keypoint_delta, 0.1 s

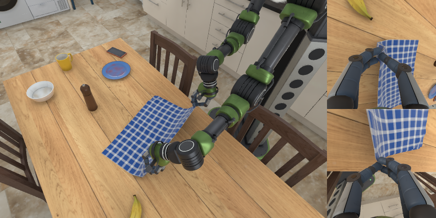R 166 768 678, -33 93 13, -76 -35 55, 0, tips 0 -8 145, 12 1 147, -12 3 146. L -58 765 342, -41 91 0, -73 -33 59, 0, tips 0 1 146, 12 -9 149, -12 -13 144. Camera 1640, 0 77 64, 100 0 0

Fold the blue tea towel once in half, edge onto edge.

R539545474501500498501500498t500525486i500480489m500482490 L539545473500501500500501500t500488494i500516494m500501500
